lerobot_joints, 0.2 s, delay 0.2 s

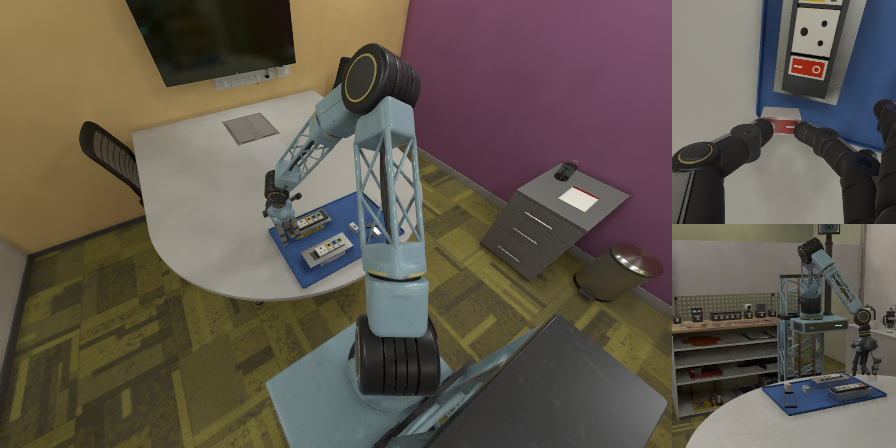R joints 34 45 40 115 103 -26 59, 738 -23 864, 32 -1 -95, -94 -8 -32, 21, tips 0 -23 176, 30 97 176, 0 20 178, -30 95 176. Torso joints 506. Camera 6 161 1656, 56 -36 -75, -54 -84 0
{"j1.pos": 33.5, "j2.pos": 45.3, "j3.pos": 39.9, "j4.pos": 115.0, "j5.pos": 103.4, "j6.pos": -25.7, "j7.pos": 58.6, "grip.pos": 13, "thumb_x.pos": 0.0, "thumb_y.pos": -23.4, "thumb_z.pos": 175.8, "index_x.pos": 30.3, "index_y.pos": 97.5, "index_z.pos": 175.6, "middle_x.pos": 0.0, "middle_y.pos": 20.5, "middle_z.pos": 178.3, "ring_x.pos": -30.3, "ring_y.pos": 95.2, "ring_z.pos": 176.3, "t1.pos": 506.0}

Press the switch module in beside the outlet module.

{"j1.pos": 34.0, "j2.pos": 42.1, "j3.pos": 37.5, "j4.pos": 121.4, "j5.pos": 91.0, "j6.pos": -22.1, "j7.pos": 36.7, "grip.pos": 4, "thumb_x.pos": 0.0, "thumb_y.pos": 6.3, "thumb_z.pos": 161.1, "index_x.pos": 30.3, "index_y.pos": 97.6, "index_z.pos": 175.5, "middle_x.pos": 0.0, "middle_y.pos": -23.5, "middle_z.pos": 152.3, "ring_x.pos": -30.3, "ring_y.pos": 94.7, "ring_z.pos": 176.7, "t1.pos": 506.1}
